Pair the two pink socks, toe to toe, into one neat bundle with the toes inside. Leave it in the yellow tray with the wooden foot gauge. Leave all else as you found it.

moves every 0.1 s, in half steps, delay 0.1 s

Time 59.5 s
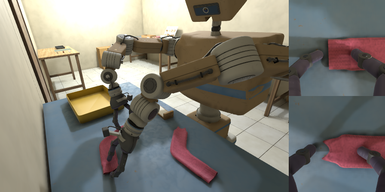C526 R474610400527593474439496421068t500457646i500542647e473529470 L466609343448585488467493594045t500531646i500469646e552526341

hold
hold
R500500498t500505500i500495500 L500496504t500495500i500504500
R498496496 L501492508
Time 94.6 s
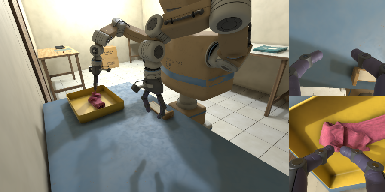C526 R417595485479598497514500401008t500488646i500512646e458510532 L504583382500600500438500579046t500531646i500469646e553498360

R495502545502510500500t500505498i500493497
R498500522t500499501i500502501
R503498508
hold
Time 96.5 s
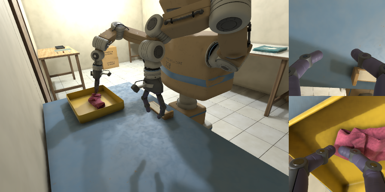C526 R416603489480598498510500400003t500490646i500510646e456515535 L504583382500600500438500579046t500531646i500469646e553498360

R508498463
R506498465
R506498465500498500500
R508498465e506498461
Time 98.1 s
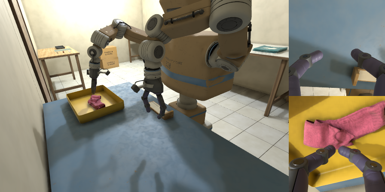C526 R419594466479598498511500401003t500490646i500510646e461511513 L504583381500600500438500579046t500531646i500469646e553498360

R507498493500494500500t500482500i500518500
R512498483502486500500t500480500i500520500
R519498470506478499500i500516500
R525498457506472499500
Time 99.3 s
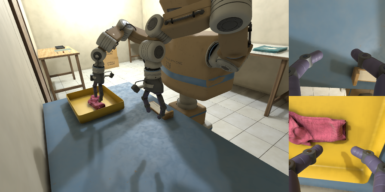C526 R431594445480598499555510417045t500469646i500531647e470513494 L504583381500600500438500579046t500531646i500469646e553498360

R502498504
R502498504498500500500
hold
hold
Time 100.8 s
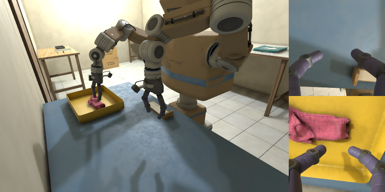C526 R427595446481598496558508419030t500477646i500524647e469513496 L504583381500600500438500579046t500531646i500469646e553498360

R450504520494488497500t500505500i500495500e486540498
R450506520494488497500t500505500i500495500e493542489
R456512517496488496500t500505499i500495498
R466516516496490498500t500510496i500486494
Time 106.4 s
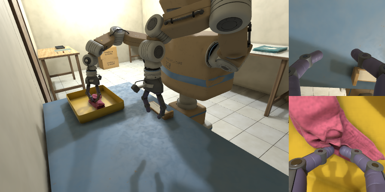C526 R418606462494599484593500462007t500488646i500512646e457521515 L504583381500600500438500579046t500531646i500469646e553498360

R509474489500520500500
R511472491500524500500
R513472493500526500500
R515474494500528500500
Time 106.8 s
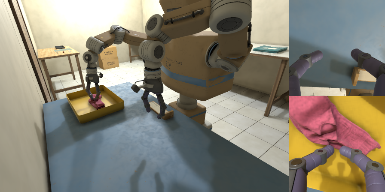C526 R419601460491598485587500450007t500488646i500512646e458519514 L504583381500600500438500579046t500531646i500469646e553498360

R517474494500528500500
R515474494500528500500
R512478497500524500500
R510484497500518500500
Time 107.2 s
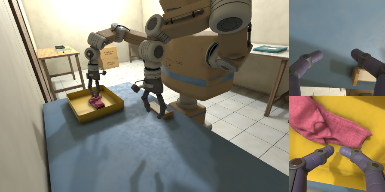C526 R422595458488598487573500432007t500488646i500512646e459516513 L504583381500600500438500579046t500531646i500469646e553498360

R508490499500510500500
hold
hold
hold
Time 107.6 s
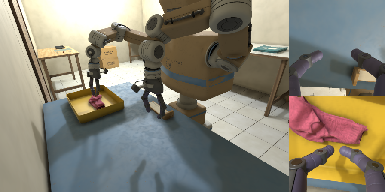C526 R423594458487598488569500427007t500488646i500512646e459516512 L504583381500600500438500579046t500531646i500469646e553498360

R511498493502504502500t500487500i500513500
R520500484504510504500t500481500i500519500
R529500475507516507500t500483500
R533500470509520507500e526494445
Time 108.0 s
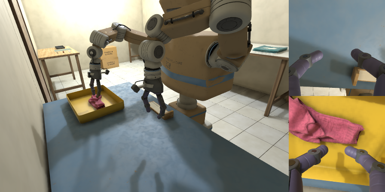C526 R425594455485598491565503424033t500474646i500524646e460516510 L504583381500600500438500579046t500531646i500469646e553498360

R531500472509518505500e530492442
R524498479507514505500e525496455
R513498491e515500474
hold
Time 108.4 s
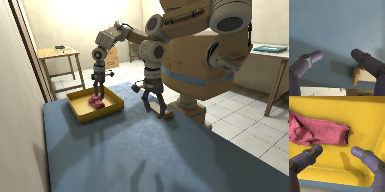C526 R431595450480598499555510417046t500468646i500531646e466514499 L504583381500600500438500579046t500531646i500469646e553498360

hold
hold
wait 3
R500496502
hold
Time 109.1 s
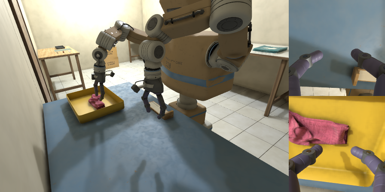C526 R431595450480598498555510417046t500468646i500531646e466514500 L504583381500600500438500579046t500531646i500469646e553498360

hold
R502498504
hold
R502506502500502500500
R502522500
R504534500500502500500
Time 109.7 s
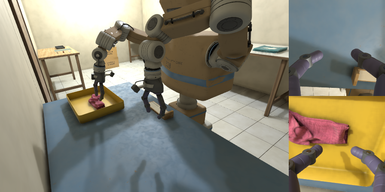C526 R431596449480598499555510417046t500468646i500531646e466515499 L504583381500600500438500579046t500531646i500469646e553498360

R504542500
R504542500498502500500
R502536502
R502528504
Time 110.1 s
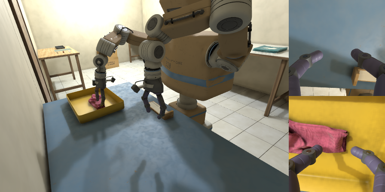C526 R431605449480598499554510416046t500468646i500531646e464520498 L504583381500600500438500579046t500531646i500469646e553498360

R502524504
R502518504
hold
R500504504i500501501
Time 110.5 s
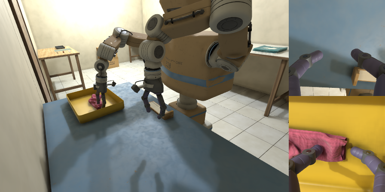C526 R431609449480598498554509416045t500468646i500530645e464522498 L504583381500600500438500579046t500531646i500469646e553498360

Ri500502502
hold
Rt500505500i500498502
R499500508i500497501
R497498510i500496501
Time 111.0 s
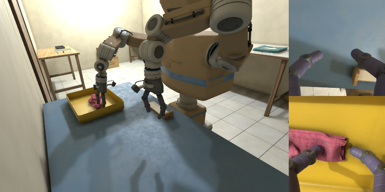C526 R431609449481598498554509416041t500470646i500528646e463523498 L504583381500600500438500579046t500531646i500469646e553498360

R497498510t500505500
R497498510t500505500i500496500
R499498510i500496500
R499500510t500505500i500496500
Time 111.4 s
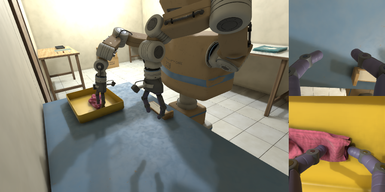C526 R430608450480598498554509416031t500477646i500525646e463522499 L504583381500600500438500579046t500531646i500469646e553498360

R499500510t500504500i500496500
R497498510t500504500i500496500
R497498508t500504500i500496500
R499500508t500504500i500496500
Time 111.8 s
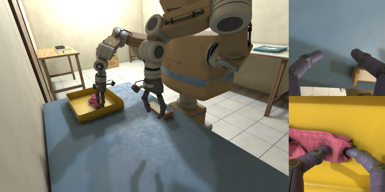C526 R429609451480598498554509416023t500481646i500521646e462522500 L504583381500600500438500579046t500531646i500469646e553498360

R499500508t500504500i500496500
R499498508t500504500i500496500
Rt500504500i500496500
Rt500504500i500496500
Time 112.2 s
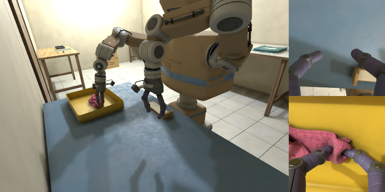C526 R429609452480598498554509416014t500486646i500517646e462522501 L504583381500600500438500579046t500531646i500469646e553498360

Rt500504500i500496500
Rt500505500i500496500
Rt500505500i500496500
Rt500505500i500495500
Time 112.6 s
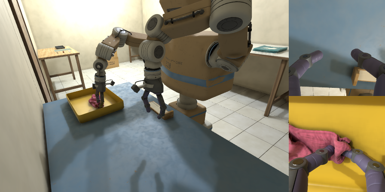C526 R428609452480598498554509416006t500490646i500513646e462522501 L504583381500600500438500579046t500531646i500469646e553498360

Rt500505500i500495500
Ri500500499
R501490508498500498500t500511495i500484493
R496474515494500497500t500520488i500471484
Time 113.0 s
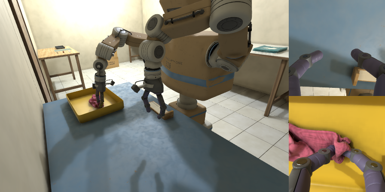C526 R429608453480598498554509416003t500493647i500513647e462522501 L504583381500600500438500579046t500531646i500469646e553498360

R487454528487500491500t500525484i500462477
R480440542478502486500
R474442553470504483500
R468458556468506481500
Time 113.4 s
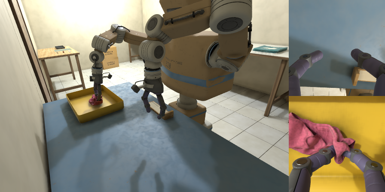C526 R425599458487598487553496415001t500494646i500512647e459518512 L504583381500600500438500579046t500531646i500469646e553498360

R464480556468506479500
R460502559468508481500
R464516556472508485500
R471520547481506488500
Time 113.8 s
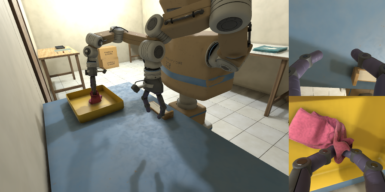C526 R417596470499594465546470417001t500494646i500512647e454521534 L504583382500600500438500579046t500531646i500469646e553498360

R481514532487504493500
R494506515
Re500498498
hold
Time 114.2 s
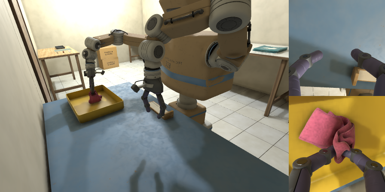C526 R414599475502591458543461419001t500494646i500512647e453525542 L504583382500600500438500579046t500531646i500469646e553498360

R504496500
hold
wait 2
R504496498
hold
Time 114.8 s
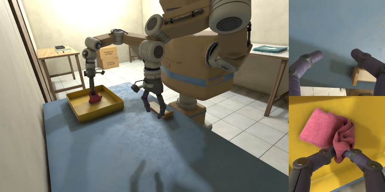C526 R414599475502591458543461418001t500494646i500512647e453525542 L504583382500600500438500579046t500531646i500469646e553498360

R504496498
hold
hold
R504498502506502501500t500524486i500464478
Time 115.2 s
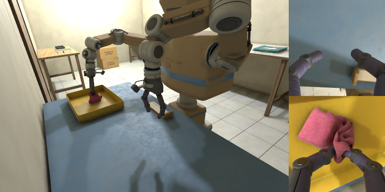C526 R414599474502591458543461418001t500494646i500512647e453525541 L504583382500600500438500579046t500531646i500469646e553498360

R502500502513502505500t500515491i500473485
R502500504519504510500t500498497i500493495
R501500506526506513500t500486500i500507499
R501500506526506513500t500485500i500511500
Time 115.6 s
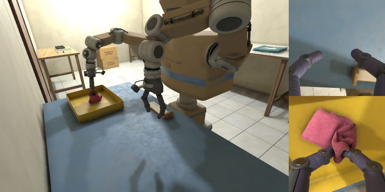C526 R414600475497595468543472414002t500491645i500510645e454523538 L504583382500600500438500579046t500531646i500469646e553498360

R501500506523504512500t500485501i500513502
R497498512517502508500t500494500i500507501
R494498521513502505500t500499501i500502501
R493500525510502503500t500502500
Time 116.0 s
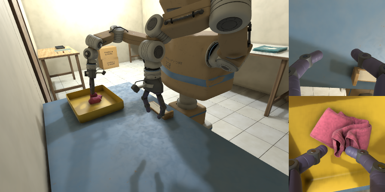C526 R412600477489598482542488410028t500477646i500522646e454520532 L504583381500600500438500579046t500531646i500469646e553498360

R494500523509502505500i500499500
R494498521509502505500t500501500
R492494523509502505500
R493478527508502503500
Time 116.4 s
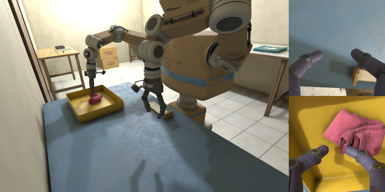C526 R410600482486598489541495409026t500478646i500521647e455519531 L504583382500600500438500579046t500531646i500469646e553498360

R493460529508502503500
R497452525
R500454516
R503470510
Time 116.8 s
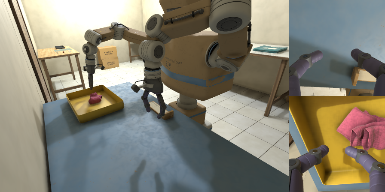C526 R409593488484598493540500408026t500479646i500521647e456515532 L504583382500600500438500579046t500531646i500469646e553498360

hold
hold
hold
R510496483500498500500
R522494463500494500500e505492469
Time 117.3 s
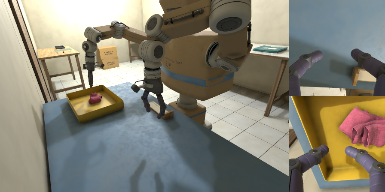C526 R409591488484599493540500408026t500479646i500521647e457513532 L504583382500600500438500579046t500531646i500469646e553498360

R533492438500492500500
R542492421500490500500
R549498410500490500500
R549504410500488500500
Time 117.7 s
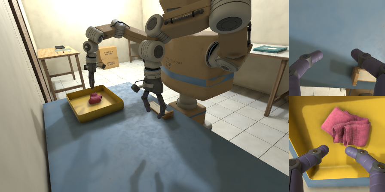C526 R414590476485599492545500411026t500479646i500521647e458512524 L504583382500600500438500579046t500531646i500469646e553498360

R535522434500490500500
R520538464498494500500
R505544491
R494538515
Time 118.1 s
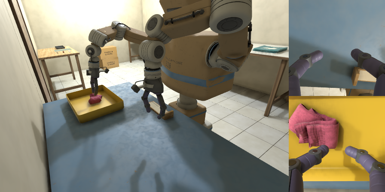C526 R422594462485599492551500414026t500479646i500521647e459515514 L504583381500600500438500579046t500531646i500469646e553498360

R487526528500502500500
R482512534500504500500
R482504536500506500500
R482502536
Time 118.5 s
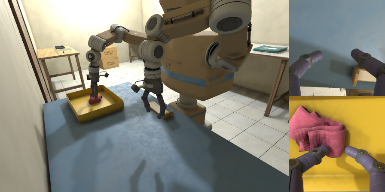C526 R418601467485599492549500413026t500479646i500521647e457519518 L504583381500600500438500579046t500531646i500469646e553498360

R482502536500504502500
R482502536500504502500
R482500536500504500500
R482498536500504500500
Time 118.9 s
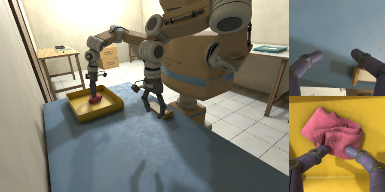C526 R414602473484598492547500412026t500479646i500521647e456519522 L504583381500600500438500579046t500531646i500469646e553498360

R484498536500504500500e500496514
R484494536500504500500
R486478536500504500500
R490460533
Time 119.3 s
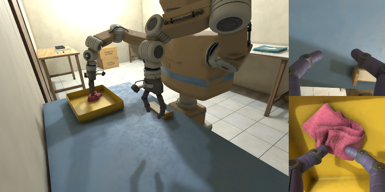C526 R410602481485599492544500410026t500479646i500521647e455518527 L504583382500600500438500579046t500531646i500469646e553498360

R495450529
R500454518
R501470510
hold
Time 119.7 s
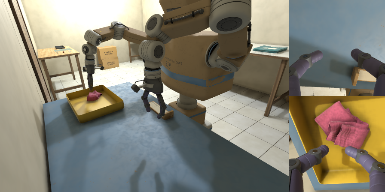C526 R408593486484598492543500410026t500479646i500521647e456514530 L504583382500600500438500579046t500531646i500469646e553498360

hold
hold
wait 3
R517494492500494500500t500488500i500512500 L504498498
R534492484500486500500t500476500i500524500 L505498493
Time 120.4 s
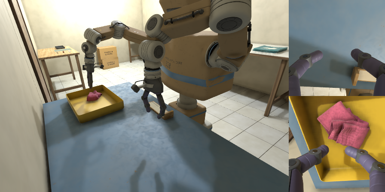C526 R408592486484599493544500410026t500478646i500521647e457513530 L504583382500600500438500579046t500531646i500469646e553498360

R558492476500476502500t500476500i500524500 L509498489
R575494466498470500500 L510498485
R584496461498464500500 L512498483
R584496461500462500500 L512498483
